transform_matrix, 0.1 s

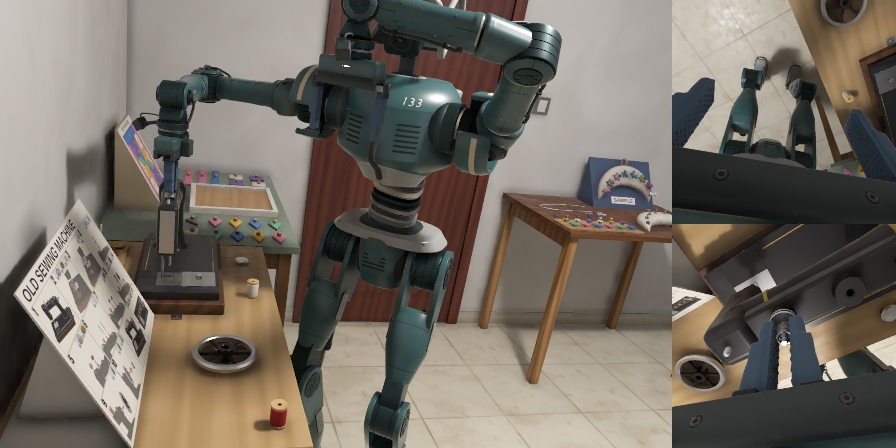R 354 -407 260, 0 0 -100, -91 -42 0, 11. L 414 44 486, 0 0 -100, 0 -100 0, 110. Base. Camera 1323 478 641, -86 -40 -32, -46 88 13
right matrix: 0.419 -0.908 0.000 0.354 -0.908 -0.419 -0.001 -0.407 0.001 0.000 -1.000 0.260; gripper: 0.011
left matrix: 1.000 0.000 0.000 0.414 0.000 -1.000 0.000 0.044 0.000 0.000 -1.000 0.486; gripper: 0.110
base: 0.000 0.000 0.000

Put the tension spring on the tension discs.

right matrix: 0.426 -0.905 0.000 0.354 -0.905 -0.426 -0.001 -0.407 0.001 0.000 -1.000 0.260; gripper: 0.021
